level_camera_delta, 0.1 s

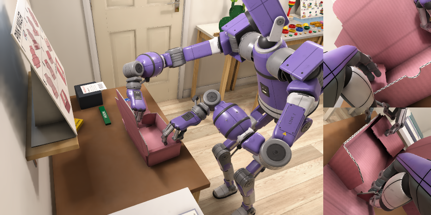R -104 690 841, -28 95 -15, 47 -1 -88, 1, tips 15 39 125, 24 53 126, 6 57 126, -10 41 66. L 55 683 717, -32 92 -20, 78 38 49, 53, tips 15 -13 124, 23 -80 125, 6 -81 125, -10 -40 66. Base. Camera 1538, 1 59 81, 100 -2 0

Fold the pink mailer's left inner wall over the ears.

R500500500500500500499t503526489i498491495m499487493r500500497 L500501500500500500499t500500500i500500500m500502500r500500500
